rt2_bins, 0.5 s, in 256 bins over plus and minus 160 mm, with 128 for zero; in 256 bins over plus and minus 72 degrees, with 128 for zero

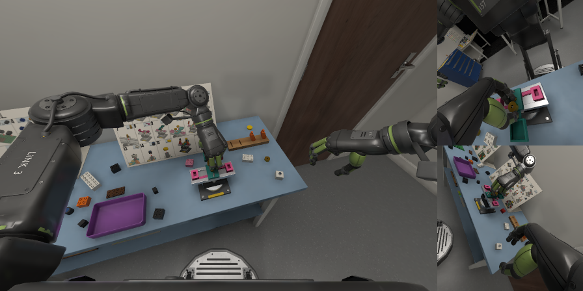R 343 -301 1042, 1 0 -100, 64 77 0, 48, tips 15 16 124, 24 78 125, 7 78 126, -10 40 66, -21 39 59. L 419 27 951, 0 0 -100, 86 51 0, 23, tips 15 -27 124, 24 -66 125, 6 -65 124, -10 -43 56, -22 -42 51. Base. Head 0 49. Camera 101 -2 1404, 66 0 -75, 0 -100 0

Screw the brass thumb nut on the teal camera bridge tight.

0 128 128 128 128 128 128 129 128 128 128 128 128 128 128 128 128 128 128 128 128 128 128 127 128 127 128 127 220 185 128 129 128 128 129 128 128 128 128 128 130 130 128 129 130 128 128 128 128 128
